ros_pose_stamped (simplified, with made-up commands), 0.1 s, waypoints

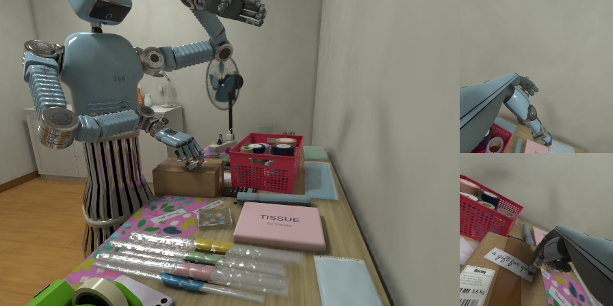R 340 217 127, 0 21 -98, 88 47 10, 12, tips 17 63 127, 16 115 128, 7 70 82, -9 63 71, -21 60 63. L 442 366 627, 77 -40 -50, -44 -90 4, 108, tips 16 -23 126, 25 -155 127, 7 -155 127, -11 -156 122, -28 -156 103. Camera 1232 -193 454, -81 52 -29, 54 84 -1
right_pose: {position: {x: 0.3402, y: 0.2173, z: 0.1273}, orientation: {x: -0.509, y: -0.854, z: -0.090, w: 0.052}}
right_gripper: {position: 0.0124}
right_thumb: {thumb_x: 0.0168, thumb_y: 0.0634, thumb_z: 0.1272}
right_index: {index_x: 0.0163, index_y: 0.1145, index_z: 0.1276}
right_middle: {middle_x: 0.0066, middle_y: 0.0702, middle_z: 0.0815}
right_ring: {ring_x: -0.0093, ring_y: 0.0631, ring_z: 0.0712}
right_little: {little_x: -0.0207, little_y: 0.0603, little_z: 0.0629}
left_pose: {position: {x: 0.4416, y: 0.3665, z: 0.6275}, orientation: {x: 0.845, y: -0.188, z: 0.484, w: 0.131}}
left_gripper: {position: 0.1080}
left_thumb: {thumb_x: 0.0161, thumb_y: -0.0229, thumb_z: 0.1263}
left_index: {index_x: 0.0249, index_y: -0.1553, index_z: 0.1273}
left_middle: {middle_x: 0.0065, middle_y: -0.1551, middle_z: 0.1273}
left_ring: {ring_x: -0.0114, ring_y: -0.1558, ring_z: 0.1224}
left_little: {little_x: -0.0280, little_y: -0.1557, little_z: 0.1031}

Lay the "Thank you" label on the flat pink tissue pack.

right_pose: {position: {x: 0.3395, y: 0.2173, z: 0.1333}, orientation: {x: -0.508, y: -0.855, z: -0.091, w: 0.051}}
right_gripper: {position: 0.0118}
right_thumb: {thumb_x: 0.0163, thumb_y: 0.0637, thumb_z: 0.1268}
right_index: {index_x: 0.0161, index_y: 0.1152, index_z: 0.1278}
right_middle: {middle_x: 0.0068, middle_y: 0.0690, middle_z: 0.0816}
right_ring: {ring_x: -0.0095, ring_y: 0.0633, ring_z: 0.0713}
right_little: {little_x: -0.0199, little_y: 0.0604, little_z: 0.0627}
left_pose: {position: {x: 0.4419, y: 0.3659, z: 0.6276}, orientation: {x: 0.845, y: -0.187, z: 0.483, w: 0.130}}
